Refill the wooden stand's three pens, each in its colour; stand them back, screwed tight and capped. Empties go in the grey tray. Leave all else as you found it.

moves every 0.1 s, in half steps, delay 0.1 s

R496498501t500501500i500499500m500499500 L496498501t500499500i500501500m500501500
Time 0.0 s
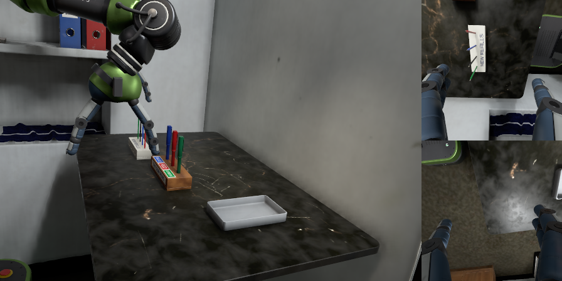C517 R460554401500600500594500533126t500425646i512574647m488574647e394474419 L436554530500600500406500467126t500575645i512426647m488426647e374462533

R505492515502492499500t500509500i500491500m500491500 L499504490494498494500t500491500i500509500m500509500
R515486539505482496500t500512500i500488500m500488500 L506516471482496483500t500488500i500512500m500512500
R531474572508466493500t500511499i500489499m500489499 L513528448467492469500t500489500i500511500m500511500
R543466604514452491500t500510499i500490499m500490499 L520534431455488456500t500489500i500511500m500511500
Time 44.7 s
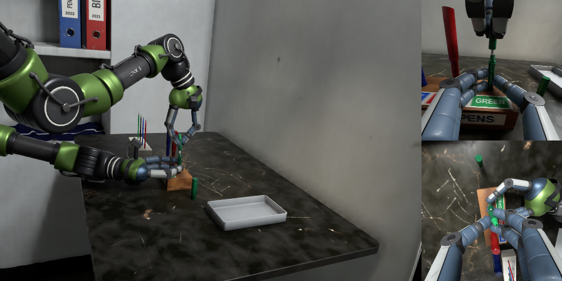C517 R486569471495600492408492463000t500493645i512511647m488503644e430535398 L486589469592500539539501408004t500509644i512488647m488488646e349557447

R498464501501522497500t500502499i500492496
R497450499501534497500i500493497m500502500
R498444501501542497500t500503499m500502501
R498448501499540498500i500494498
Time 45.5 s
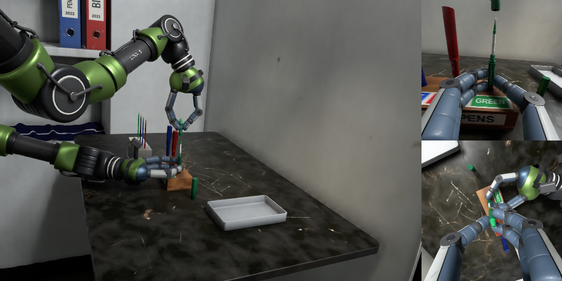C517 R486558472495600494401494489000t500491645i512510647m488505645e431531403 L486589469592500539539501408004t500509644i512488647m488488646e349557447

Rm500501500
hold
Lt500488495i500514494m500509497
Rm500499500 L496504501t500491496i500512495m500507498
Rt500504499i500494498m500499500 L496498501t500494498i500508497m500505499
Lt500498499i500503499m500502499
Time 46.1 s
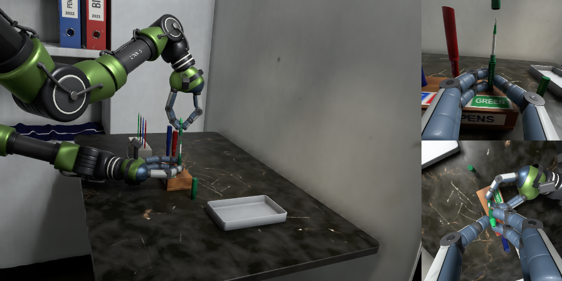C517 R486558472495600494401494489000t500491645i512510647m488506645e431531403 L485589469592500539539501408004t500510644i512488647m488488647e348557447

L497498499t500500499i500499500m500499500
L497498499t500501500i500498500m500497500
Lt500502500i500497500m500496500
Lt500503500i500496500m500495500
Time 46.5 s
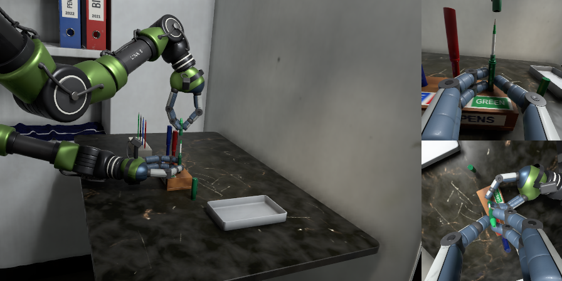C517 R487558472495600494401494489000t500491646i512510647m488505645e431531403 L485588469592500539539500408007t500512645i512487647m488487647e348557447

Lt500503500
Lm500496500
hold
Lm500497500
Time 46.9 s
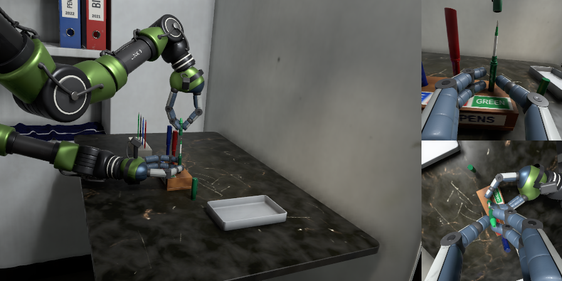C517 R486558472495600494401494489000t500491646i512510647m488505645e431531403 L485588469592500539539500408014t500515645i512483647m488484646e348557447

R500498494 L495498497t500499500i500501500m500498500
R509496474502500499500 L473492494499506498500
R520494450 L449482491499512496500
R532492416 L443464491499516496500
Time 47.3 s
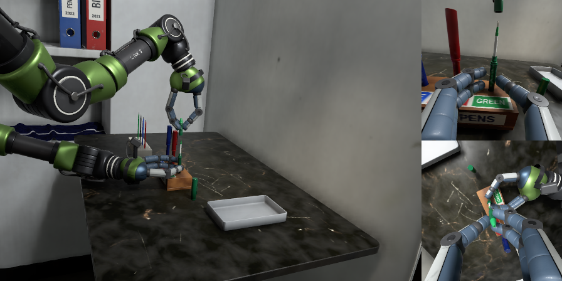C517 R487558471495600494401494489000t500491646i512510647m488505645e431531402 L485588469592500538538500408014t500514645i512483647m488482646e347557447

R543490390501500497500 L455446491499514496500t500501500m500502500
R550488373503500497500 L490438495499504498500t500502500
R552488366503500497500 L521442502503494501500i500500499
R554488365503500497500 L545450504503486501500t500502500
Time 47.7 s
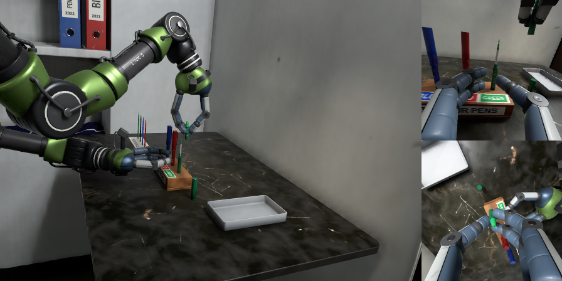C517 R492557457496600495401495489000t500491646i512510647m488505645e432537394 L477582468595499532532499405014t500515645i512484647m488483646e340555443

R554490365 L552460506503486501500t500501501
R554490365501500497500 L539472504t500501501
R553488364501500497500 L521484502500494500500
R553486364503500497500
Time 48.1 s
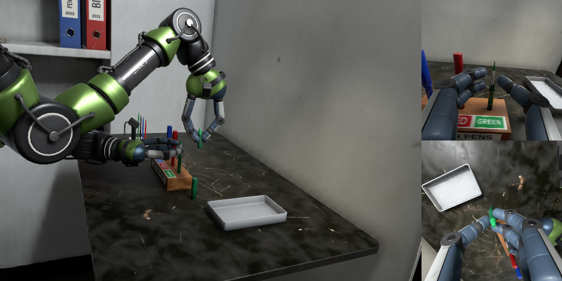C517 R501555436497600497401497489000t500491646i512510647m488505645e433543382 L484575469593500538538500407016t500517645i512484646m488484646e344556446

R554486365
R552488366503500497500
R552488372
R543490390501500497500
